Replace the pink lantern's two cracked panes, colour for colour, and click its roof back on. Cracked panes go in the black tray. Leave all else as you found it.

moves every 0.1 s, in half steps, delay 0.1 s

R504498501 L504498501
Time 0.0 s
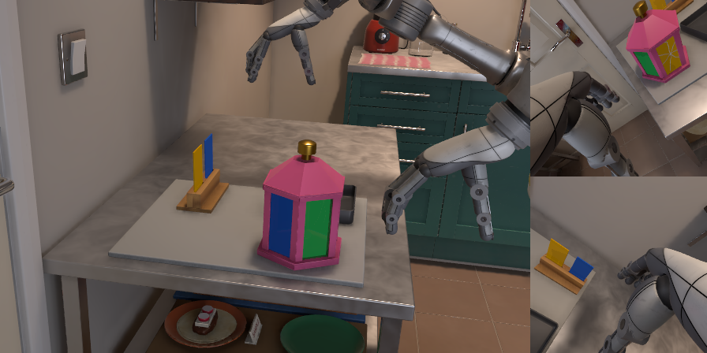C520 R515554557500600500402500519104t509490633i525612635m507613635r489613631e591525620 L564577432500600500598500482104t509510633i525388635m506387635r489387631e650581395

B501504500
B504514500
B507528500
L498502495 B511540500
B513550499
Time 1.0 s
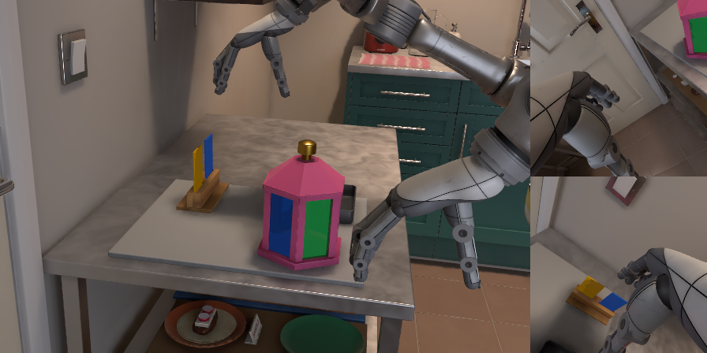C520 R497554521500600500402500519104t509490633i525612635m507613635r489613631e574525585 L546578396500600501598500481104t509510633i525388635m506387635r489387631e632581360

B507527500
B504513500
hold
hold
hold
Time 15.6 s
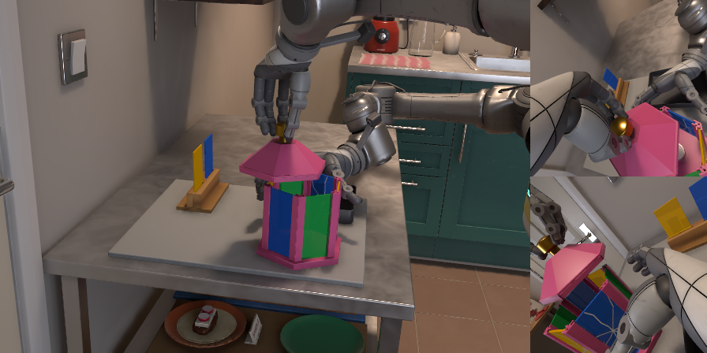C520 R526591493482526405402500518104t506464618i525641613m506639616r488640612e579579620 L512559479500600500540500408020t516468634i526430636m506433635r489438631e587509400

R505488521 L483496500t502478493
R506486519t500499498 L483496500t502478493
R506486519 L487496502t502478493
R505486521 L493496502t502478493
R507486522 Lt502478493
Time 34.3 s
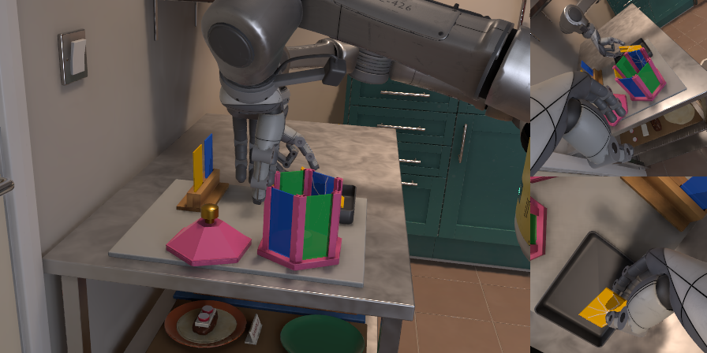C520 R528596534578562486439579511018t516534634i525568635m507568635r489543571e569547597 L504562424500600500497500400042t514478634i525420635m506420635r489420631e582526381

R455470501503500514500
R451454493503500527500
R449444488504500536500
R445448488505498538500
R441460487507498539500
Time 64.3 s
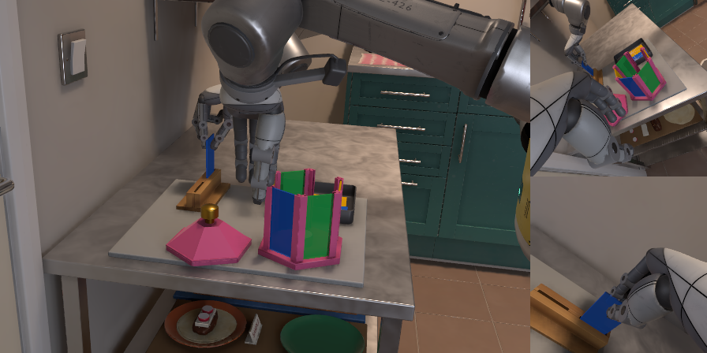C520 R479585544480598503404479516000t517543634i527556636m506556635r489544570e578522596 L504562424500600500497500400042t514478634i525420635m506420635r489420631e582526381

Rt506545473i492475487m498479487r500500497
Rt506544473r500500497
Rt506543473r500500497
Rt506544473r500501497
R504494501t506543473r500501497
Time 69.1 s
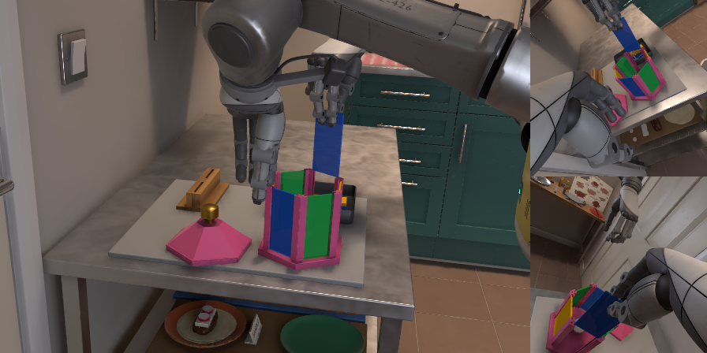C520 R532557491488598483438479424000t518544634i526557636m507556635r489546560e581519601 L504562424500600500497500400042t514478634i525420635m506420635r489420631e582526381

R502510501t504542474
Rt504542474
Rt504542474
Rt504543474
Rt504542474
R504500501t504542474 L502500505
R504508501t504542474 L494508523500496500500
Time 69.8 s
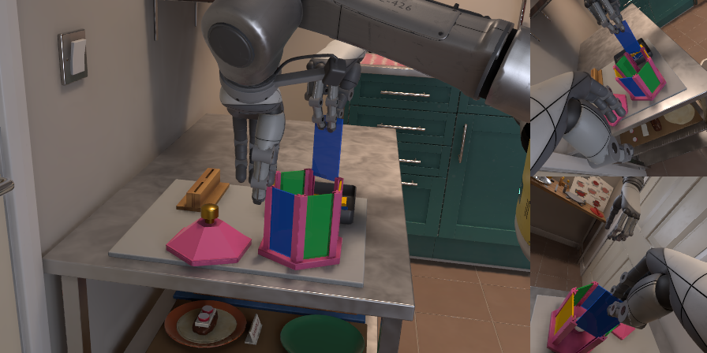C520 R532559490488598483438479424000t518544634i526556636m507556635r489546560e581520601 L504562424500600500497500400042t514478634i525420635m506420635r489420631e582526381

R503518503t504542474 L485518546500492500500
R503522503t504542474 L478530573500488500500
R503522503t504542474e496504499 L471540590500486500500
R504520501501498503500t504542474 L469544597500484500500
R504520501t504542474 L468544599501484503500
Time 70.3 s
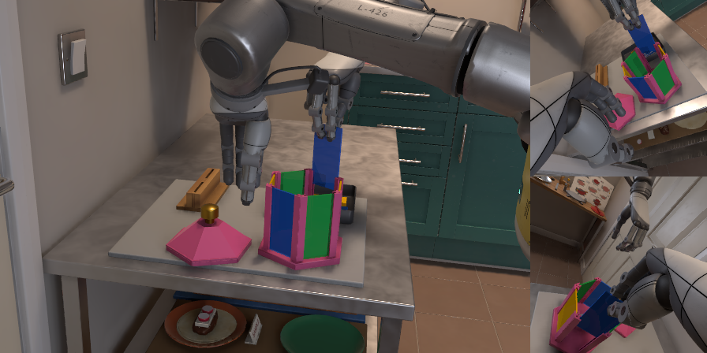C520 R532564491488598483438479424000t518544634i526556636m507556635r489546560e580521601 L498569440501600499506499400042t514478634i525420635m506420635r489420631e576523388

R504522499t504542474 L467546601501482503500
R504522501t504542474 L467546601501482503500
R502522501t504542474 L467546601501484503500
R502522501t504542474 L468544599501482503500
R504522501t504542474 L473538586501478503500
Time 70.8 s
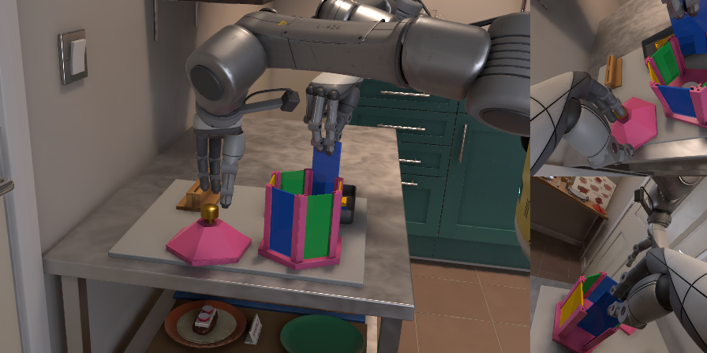C520 R532570491487598483439479424000t518544634i526556636m507556635r489546560e579523601 L489582465500600499520499402042t514478634i525420635m506420635r489420631e566520402

R504522501t504542475 L477528568501474503500
R504522501t504542475 L487518546501474503500
R504522501t504542475 L493510530501480503500
R504520501t504542475
R504520501t504542475 L501498504
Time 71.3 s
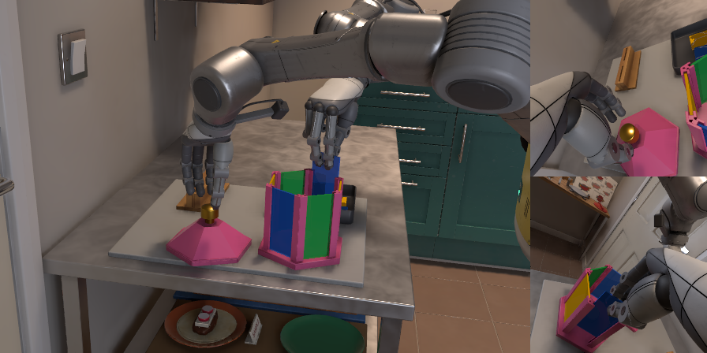C520 R532576491487598483439479424000t518544634i526557636m507556635r489546560e578525601 L484588479500600500539500408042t514478634i525420635m506420635r489420631e563517410

R504522501t504542475
R504522501t504542475 L502498501500498500500
R504520501t504542475
R504516501t504542475 L504496501500500500500
R504514501t504542475 L504496501
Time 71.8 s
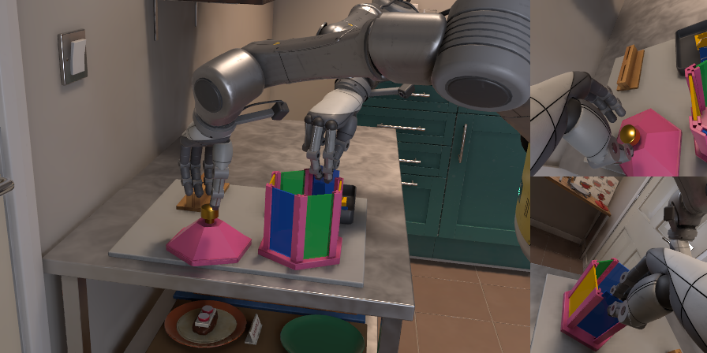C520 R532582490487598483439479424000t518544634i526557636m507556635r489546560e577527601 L484588479500600500540500408042t514478634i525420635m506420635r489420631e564517410

R504512501t502533483i494480490m498484491
Rt500512496i498493498m499494498
Rt500499500i500501500m500501500
hold
Rt500500499i500501499
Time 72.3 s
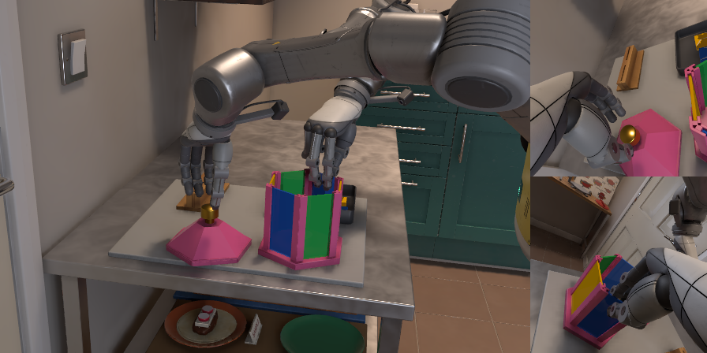C520 R532584490487598483439479424000t517542634i527558637m507558636r489546560e577528601 L484588479500600500539500408042t514478634i525420635m506420635r489420631e563517410

Rt500500499m500500499
Rt500498499i499502499m500502499
Rt499494500i500507500m500507500r500499503
Rt498491500i500511499m500511500r500499506
Rt499494501i500508500m500507501r500499506
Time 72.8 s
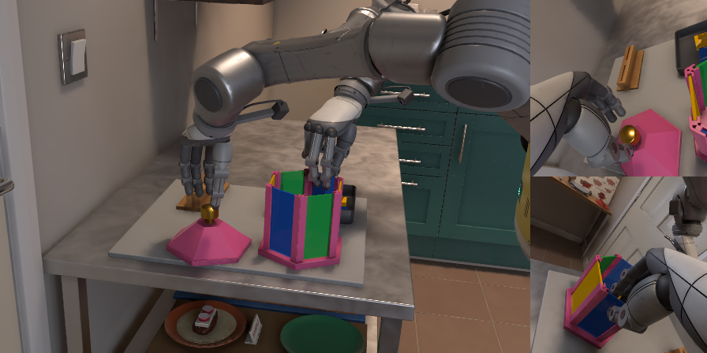C520 R532584491487598483439479424009t517538633i526563636m507563635r489546562e577528601 L484588479500600500539500408042t514478634i525420635m506420635r489420631e563517410

Ri499503500r500499506
Rr500499505
Rr500499504
Ri500499500
Rr500499501
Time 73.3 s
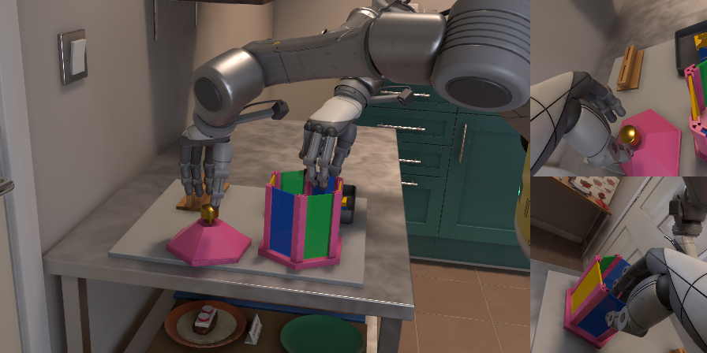C520 R532584491487598483439479424018t516533634i526568635m507568636r489543571e577528601 L484588479500600500539500408042t514478634i525420635m506420635r489420631e563517410

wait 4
L503498503
hold
hold
hold
R502474501e505488498 L504502501t500498500i500501500r500502500
R502452507t500499500i500502500m500501500 L502508501t501491499i499504499m500502499
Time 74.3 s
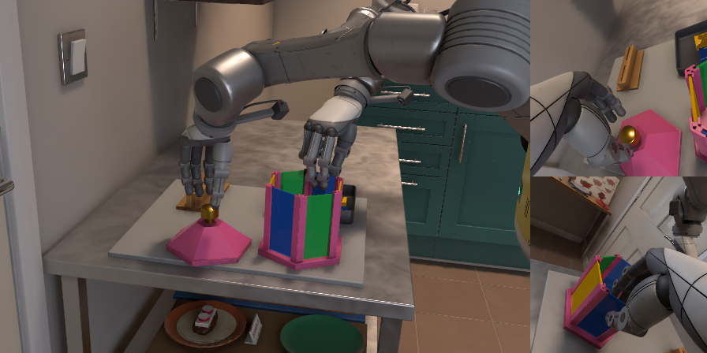C520 R532583491487598483439479424018t516533634i526568635m507568636r489543571e577527601 L484588479500600500539500408042t514478634i525420635m506420635r489420631e563517410

R500442528503506497500t499495500i500505500m500505500 L503510499t500498500i500501500m500502500r500501500
R495448556507512494500t499492500i500508500m500508500 L504510501t500495500i500503500m500502500r500501500
R491454582507516492500t498490500i500510500m500510500 L504510501t499503501i500500501
R489460600508520490500t498489500i500511500m500511500 L504512501
R488464608510522489500t498489500i500511500m500511500 L502512501i500499500
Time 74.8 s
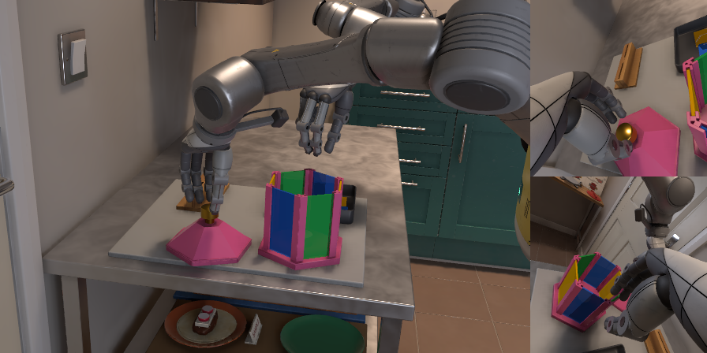C520 R531571503490599488432485429036t514525634i526577635m507577636r489543571e583522607 L484591479500600500539500408035t515474634i525423636m506422635r489422631e563517410

R488464608511522487500t498488500i500511500m500511500 L502510501
R487466604510520489500t498489500i500511500m500511500e539486540 L504510501
R488468598510520489500t498489500i500511500m500511500 L504510501
R492474580509516493500t498489500i500511500m499511500 L504510501
R495480556507512494500t498489500i500511500m499511500 L502508501
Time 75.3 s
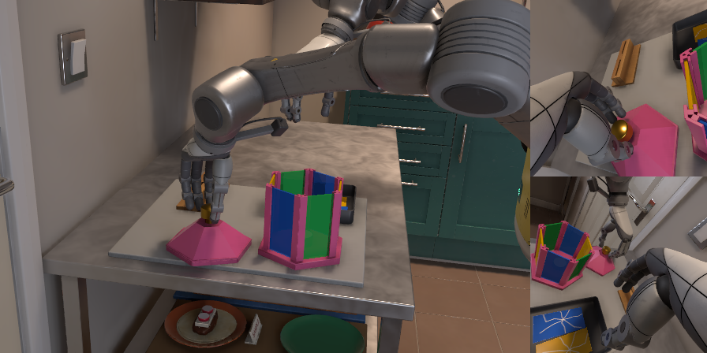C520 R527563532499600498418498443074t511506635i526596636m507596636r489543571e595518620 L484595479500600500539500408037t514476635i525422635m506422635r489422631e562519410

R498490529t498489499i500511500m500511500 L502506501
R500494511t498489499i500510500m500511500
Rt499491498i500509499m500509499
Rt499495499 Lt501497500i500502500m500501500r500502500
Lt501494500i500505500m500505500r500505500
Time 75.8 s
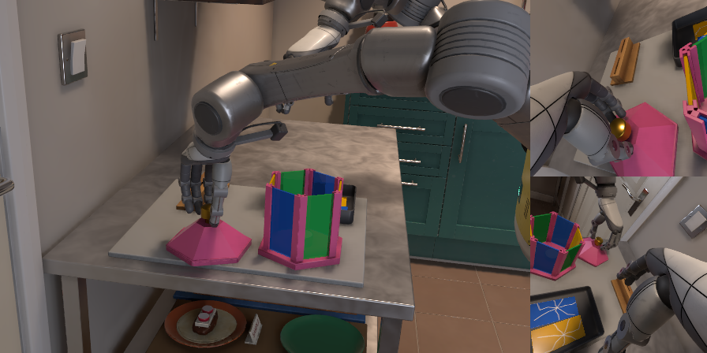C520 R527561535500600500417500445104t509491633i526612635m507612635r489543571e596518621 L484596479500600500539500408037t514475635i525423635m506423635r489422631e562519410

Rm500501500 Lt501494500
Lt501495500i500505500m500505500r500505500
Lt500500499i500505500m500505500r500505500
Lt500501500i500505500m500505500r500505500
Lt500498500i500501500m501500500r500505500
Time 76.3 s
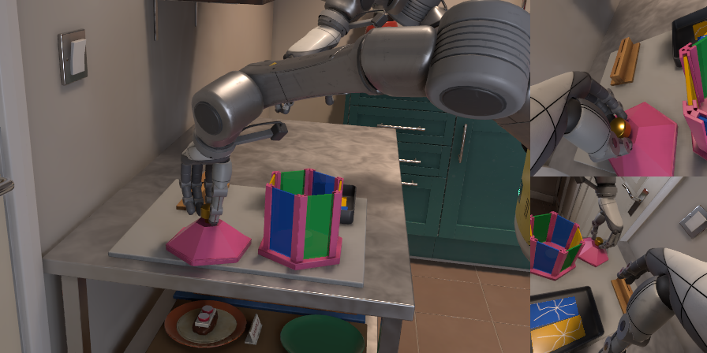C520 R527561535500600500417500445104t509490633i526612635m507613635r489543571e596518621 L484596479500600500539500408026t515472634i525430636m506430635r489430631e562519410

Lt501486497i499504499m500500499
Lt503475493i499508497m500503498
Lt503471490i498513495m499507497
Lt501482494i499511496m500506498
Lt501484495i499511497
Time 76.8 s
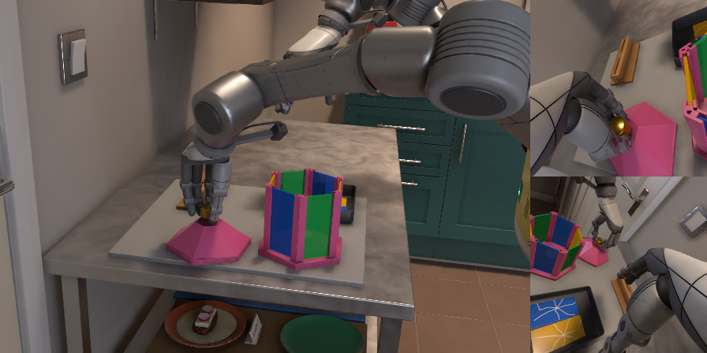C520 R527561535500600500417500445104t509490633i526612635m507613635r489543571e596518621 L484596479500600500539500408022t516467634i525429635m506428635r489433631e562519410

Lt501484495
Lt501484495
Lt501484495
Lt501484495
Lt501484495
Lt501484495
L504494501t501484495
L504476501t501484495
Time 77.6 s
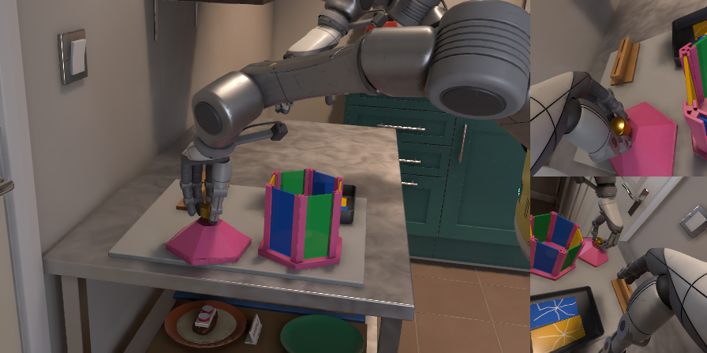C520 R527561535500600500417500445104t509490633i526612635m507613635r489543571e596518621 L484596479500600500539500408022t516467634i525429635m507428635r489434631e562519410

L504452501500498500500t501484495
L502428501500496500500t501484495
L504414501500496500500t501482495
L506410502500496500500t501480493i498513496m500507497e510488497
L510410502498496499500t502477492i498514495m500508497e510492495
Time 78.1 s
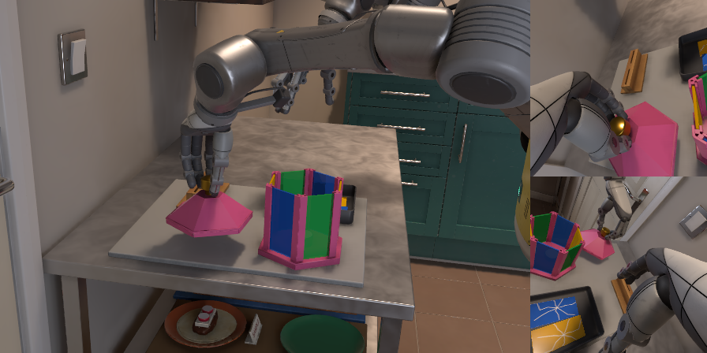C520 R527561535500600500417500445104t509490633i526612635m507613635r489543571e596518621 L484581479500600500542500409022t516467634i525429635m507428635r489434631e565516409

L521414501498494499500t502476491i498515495
L537422503500494500500t502476491
L564436504500494500500t502476491
L588456504500496500500t502477492m499509497
L601476503500496500500t502477492
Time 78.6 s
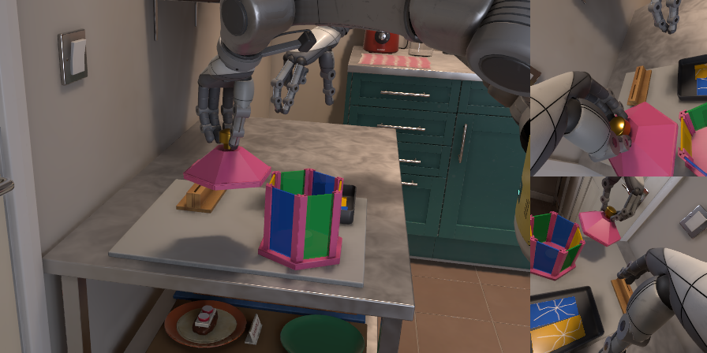C520 R527561535501600500417500445104t509490633i526612635m507613635r489543571e596518621 L496561479500600500546500411022t516467634i526430635m507428635r489434631e575510402

L605492504500496500500t502477492
L603500504498496499500t502477492
L594502505499496497500t502477492
L575502504t502477492
L552502502501498498500t502477492
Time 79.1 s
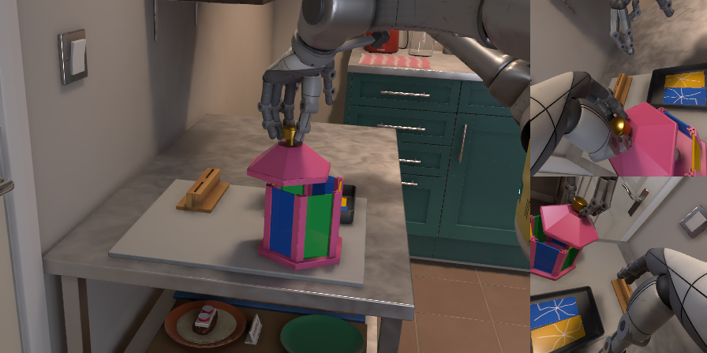C520 R527561535500600500417500445104t509490633i526612635m507613635r489543571e596518621 L520561480500600500550500413022t516467634i525430635m506429635r489434631e587511390

L527500501t502477492
L510498502t502477492
Lt502477492
Lt502477492
L504498501t501477492
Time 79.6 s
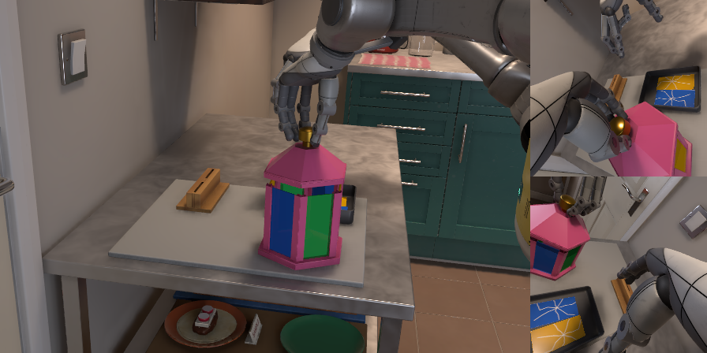C520 R527561535500600500417500445104t509490633i526612635m507613635r489543571e596518621 L523561480500600500550500413022t516467634i525430635m506429635r489434631e588512388

L504502499499500502500t501477492
L505506498501500503500t501477492
L505508498501500503500t501477492
L504508499t501477492
L504508501t501477492
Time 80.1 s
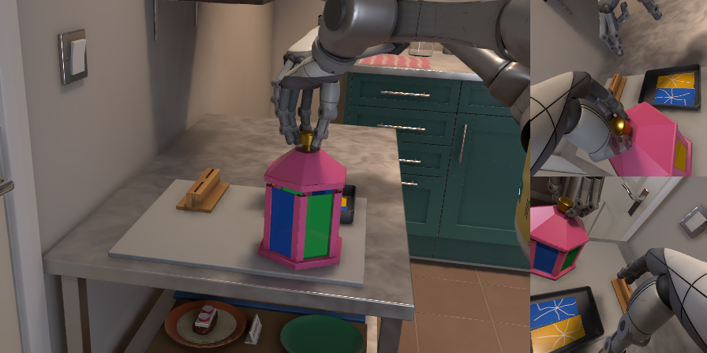C520 R527561535500600500417500445104t509490633i526612635m507613635r489543571e596518621 L523563479499600501550501413022t516467634i525430635m506429635r489434631e588513387

L504510501t501477492
L502510501t501477492
L502510501t501477492
L504510501t501477492
L504510501t501477492
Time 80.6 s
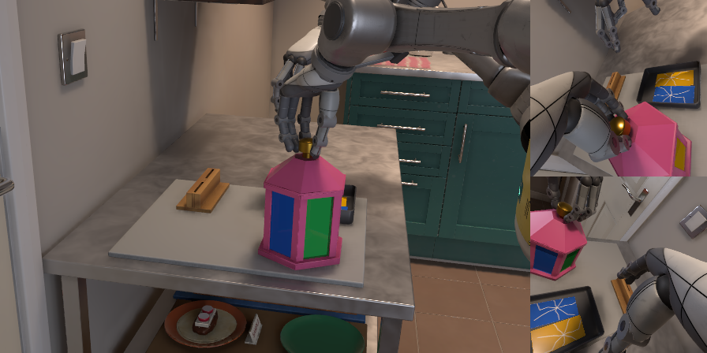C520 R527561535500600500417500445104t509490633i526612635m507613635r489543571e596518621 L523567479499600501550501413022t516467634i525430635m506429635r489434631e588514386

L504510501t501477492
L504514501t501477492
L502518501500500500500t501477492
L503522499t501477492
L503526499t502475491i498513496m500507498
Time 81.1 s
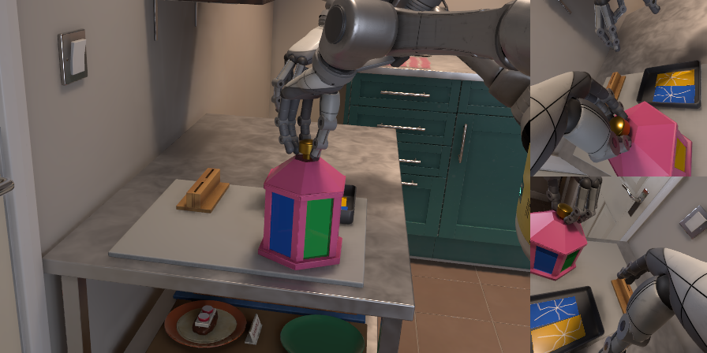C520 R527561535500600500417500445104t509490633i526612635m507613635r489543571e596518621 L523567479498600501550502413021t516467634i525430635m506429635r489434631e588514386

L502530501t502475491
L502528501t502475491
L503534499t502475491
L499500502500500500500t502475491
L500500500498500499500t502475491
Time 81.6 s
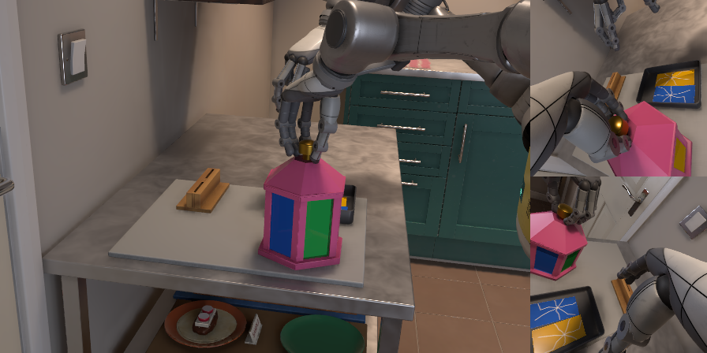C520 R527561535500600500417500445104t509490633i526612635m507613635r489543571e595518621 L524568479498600502550503413021t516467633i525431634m506429635r489434631e588514386

Lt502476491
Lt502475491
Lt502475491
Lt502475491
L502500501t502475491
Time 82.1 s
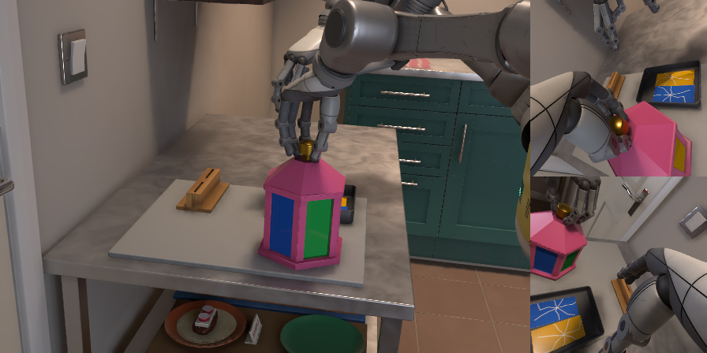C520 R527561535500600500417500445104t509490633i526612635m507613635r489543571e596518621 L523568479498600502550503413021t516467633i525431635m506429635r489434631e588515386

L502496501498500499500t502475491
L502492501t502476491i498513496
Lt502476492
Lt502476492
L504492501t502476492
Lt502476491
Lt502478492i498513496
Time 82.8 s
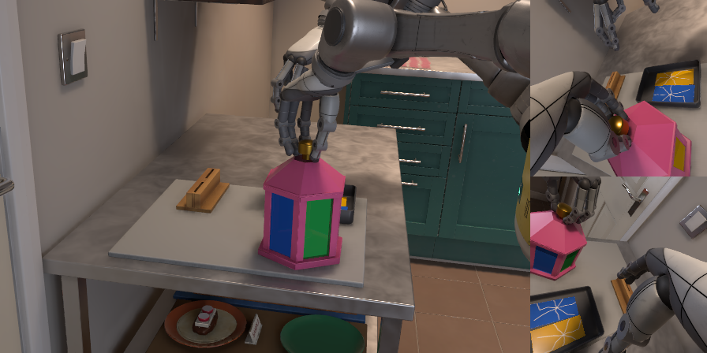C520 R527561535500600500417500445104t509490633i526612635m507613635r489543571e596518621 L523567479499600501550502413021t516467634i525430635m506428635r489434631e588514386

L504496501t501490497i499506498m500503499
L504498501t500501500i500499500m500500499
L504500501m500499500r500499500
Li500499500m500499500
Lt500500499i500499500m500499500r500498500
L502498501
L502486501t499504500i500496500m500495500r500495500
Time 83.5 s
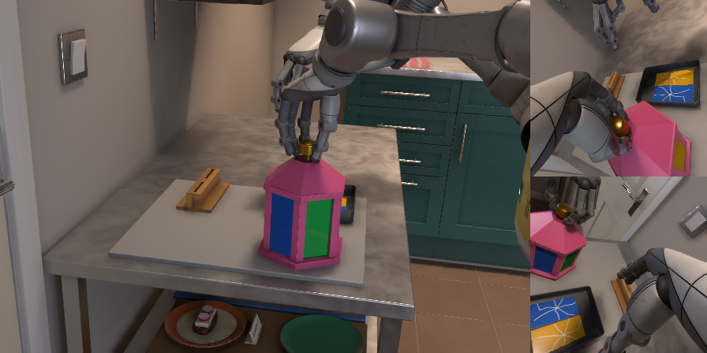C520 R527561535500600500417500445104t509490633i526612635m507613635r489543571e596518621 L524568479499600501550502413026t515469634i526428635m506427635r489432631e588514386

L502466501t498510500i500492500m500492500r500489500
L503452497t498513500i499489500m500490500r500487500
L504446489t498512500i499488500m501490500r500486500
L502452467t498511500i500489500m501489500r500487500
L500462441t498510500i500489500m501489500r500488500
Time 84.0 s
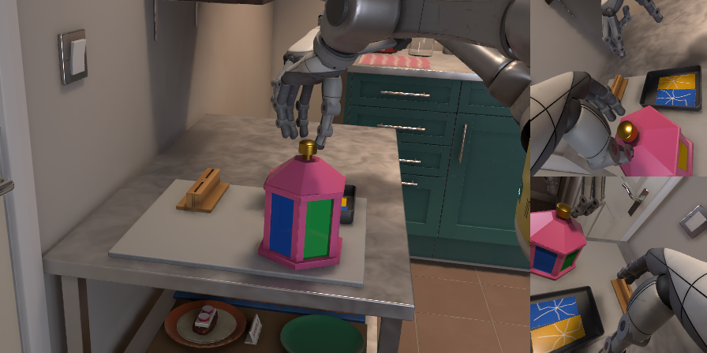C520 R527561535500600500417500445104t509490633i526612635m507613635r489543571e596518621 L523558477498600501550502413052t513483634i525415635m506415635r489416631e590514385

L498472418t498511500i500489500m500489500r500488500
L498478408498500499500t498511500i500489500m500489500r500489500
L498480408t498511500i500489500m500489500r500489500
L499482415t498511500i500489500m500489500r500489500
L499484432t498511500i500490500m500489500r500489500
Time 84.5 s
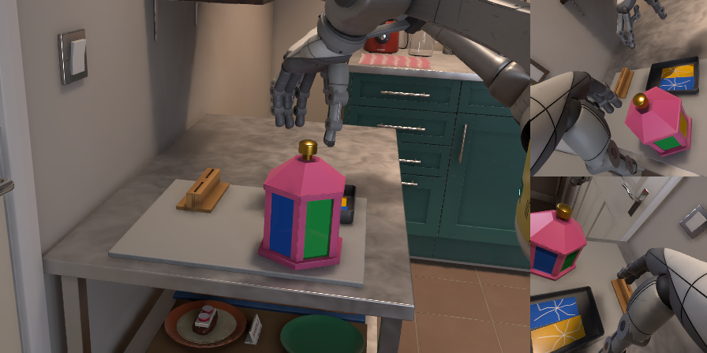C520 R527561535500600500417500445104t509490633i526612635m507613635r489543571e596518621 L522552456498600502550502413086t510499634i525397635m507397635r489398632e595527373

L500490449t499509499i500495500r500491500
L500492472i500496499
L502496490
hold
hold
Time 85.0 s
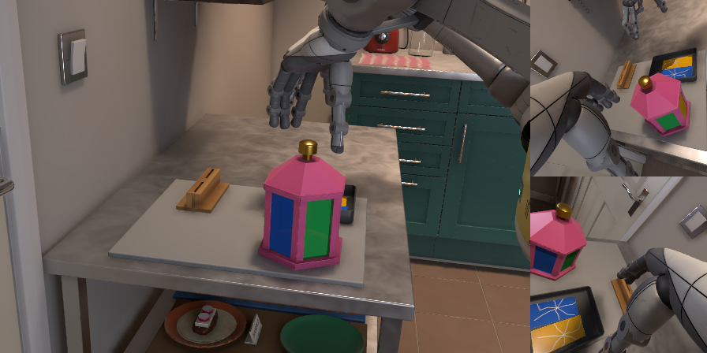C520 R527561535500600500417500445104t509490633i526612635m507613635r489543571e596518621 L522550446499600501550502413104t509510633i525388635m507388635r489387632e595531371

hold
hold
hold
hold
hold
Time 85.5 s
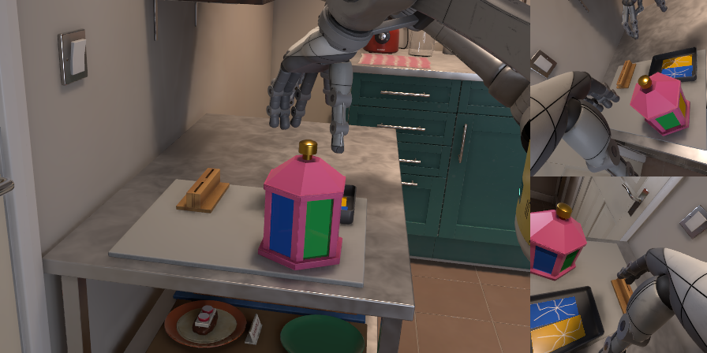C520 R527561535500600500417500445104t509490633i526612635m507613635r489543571e596518621 L522550446499600501550501413104t509510633i525387634m507388635r489387632e595531371

hold
hold
hold
hold
hold
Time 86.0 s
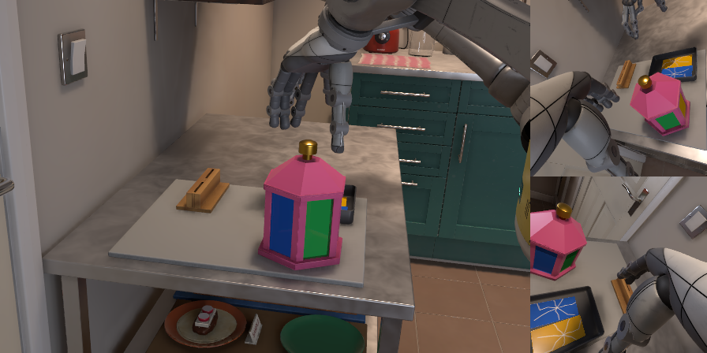C520 R527561535500600500417500445104t509490633i526612635m507613635r489543571e596518621 L522550446499600501550501413104t509510633i525387634m507388635r489387632e595531371

done
